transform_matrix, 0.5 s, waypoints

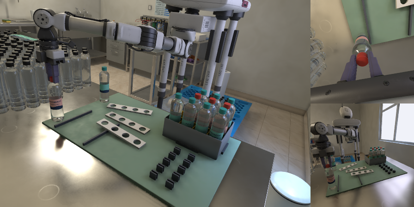R 867 -231 209, 0 1 -100, -1 100 1, 25. Base. Camera 1297 517 513, -77 -47 -43, -56 82 11
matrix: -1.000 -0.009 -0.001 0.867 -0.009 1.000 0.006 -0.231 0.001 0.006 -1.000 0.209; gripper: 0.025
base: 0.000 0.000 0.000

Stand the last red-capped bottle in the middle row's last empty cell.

matrix: -1.000 -0.008 0.002 0.819 -0.008 1.000 0.005 -0.180 -0.002 0.005 -1.000 0.259; gripper: 0.000
